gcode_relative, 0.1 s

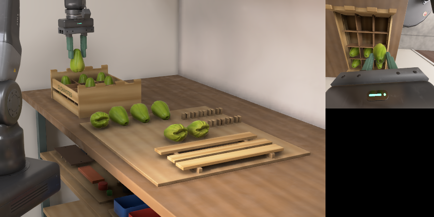R 545 49 185, 0 -1 -100, -87 49 0, 36. Camera -1004 -939 505, 88 38 -27, 40 -92 1

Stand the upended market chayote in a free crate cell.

G91 G1 X7.0 Y9.4 Z-0.1 A0.0 B-0.1 C-1.8 S31.7
